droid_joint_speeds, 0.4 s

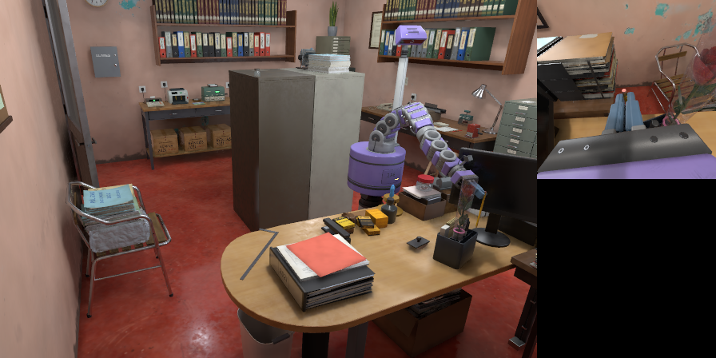R joints -19 21 28 11 67 7 71, 865 -176 287, 92 2 -39, 7 -99 10, 7. Torso joints 73. Base. Camera 1771 -1517 887, -85 37 -37, 39 92 0

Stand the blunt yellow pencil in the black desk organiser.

[-0.16, 0.08, 0.10, -0.06, 0.12, 0.06, -0.05, 1.00, 0.000, 0.000, 0.000, 0.000]
